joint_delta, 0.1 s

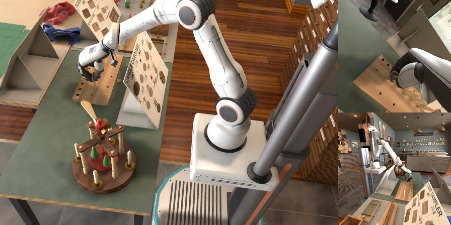R joints 30 32 98 41 25 -88, 673 -280 86, 0 -14 -99, 99 14 -2, 0, tips 23 59 176, 31 80 177, 6 77 175, -14 57 94, -30 56 85. Torso joints 522. Base. Camera 286 770 1059, 1 -68 -74, -99 -10 9

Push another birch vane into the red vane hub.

R500499500498501502500t500506498i500496499m500497499r500500500l500500499 B500500500
